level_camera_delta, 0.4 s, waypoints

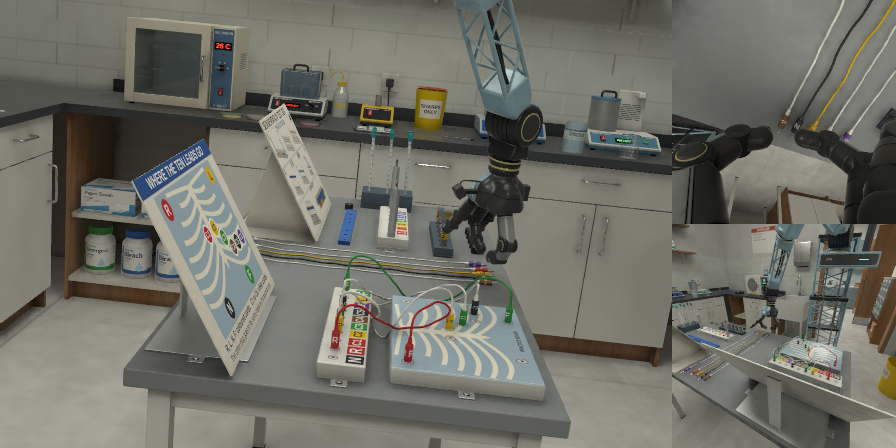R 343 433 1620, -4 99 11, -32 -12 94, 24, tips 0 -25 158, 30 122 159, 0 22 160, -30 119 162. Camera 1298, 2 24 97, 100 -9 0

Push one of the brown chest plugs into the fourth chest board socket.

R500508501500500500500t500500500i500503497m500500500r500505494
